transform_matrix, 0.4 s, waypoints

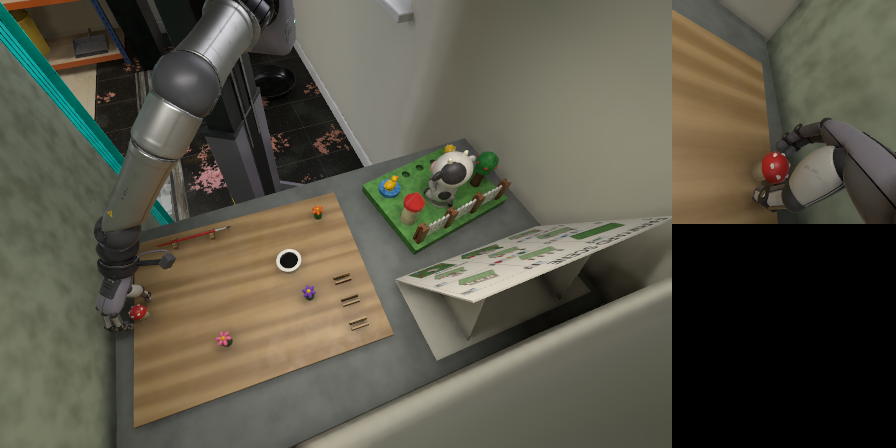R -57 -692 44, 0 0 -100, -22 -97 0, 46, tips 13 10 105, 20 68 106, 6 69 105, -8 34 55. Base. Camera 387 -808 702, -9 53 -84, 98 19 1
matrix: 0.975 -0.224 0.001 -0.057 -0.224 -0.975 -0.004 -0.692 0.002 0.003 -1.000 0.044; gripper: 0.046; thumb: 0.013 0.010 0.105; index: 0.020 0.068 0.106; middle: 0.006 0.069 0.105; ring: -0.008 0.034 0.055
base: 0.000 0.000 0.000

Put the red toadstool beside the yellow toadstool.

matrix: 0.975 -0.223 -0.005 -0.058 -0.223 -0.975 0.000 -0.692 -0.005 0.001 -1.000 0.043; gripper: 0.032; thumb: 0.013 0.016 0.105; index: 0.020 0.060 0.106; middle: 0.006 0.061 0.105
base: -0.001 0.000 0.000
